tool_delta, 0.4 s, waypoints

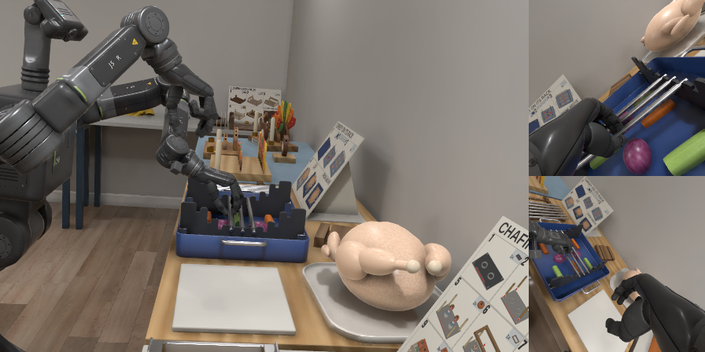R -141 167 1156, 0 100 0, 88 0 48, 32, tips 15 23 124, 23 71 125, 7 70 126, -10 40 66, -21 39 60. L -61 427 1494, 34 94 3, -94 34 1, 7, tips 15 -36 124, 21 -59 125, 5 -58 125, -12 -56 121, -28 -55 109. Base. Camera 1349, 2 21 98, 100 -8 0

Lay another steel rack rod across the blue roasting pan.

R500500500500500500499t500501500i500500500m500499500l500500500 L501501501500499500503t500502500i500499500m500498500r500497500l500497500 B500500500
